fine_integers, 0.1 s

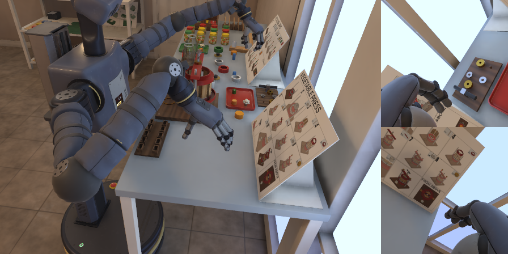R 477 -250 203, 0 0 -100, 100 0 0, 96, tips 15 -12 123, 21 106 124, 4 106 125, -13 107 122, -28 104 102. L 594 508 204, 0 0 -100, -91 42 0, 33, tips 15 -23 124, 24 -71 125, 7 -71 125, -10 -40 66, -21 -39 59. Base. Camera 527 -868 689, -12 80 -59, 98 18 4
47718,-25015,20275,-22223,-22192,-2,9600,1494,-1205,12306,2111,10565,12424,395,10633,12532,-1255,10669,12163,-2815,10436,10223,59360,50844,20385,-16848,26496,-57,3287,1517,-2294,12397,2355,-7098,12507,652,-7064,12540,-986,-4009,6633,-2124,-3901,5926,0,0,0

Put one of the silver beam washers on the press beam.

47712,-24919,20255,-22221,-22194,10,9600,1492,-1201,12307,2112,10562,12425,393,10631,12533,-1256,10666,12164,-2815,10434,10224,59347,50892,20376,-16850,26485,-72,3263,1529,-2270,12401,2352,-7104,12505,653,-7060,12465,-997,-4032,6606,-2098,-3927,5848,0,0,-931
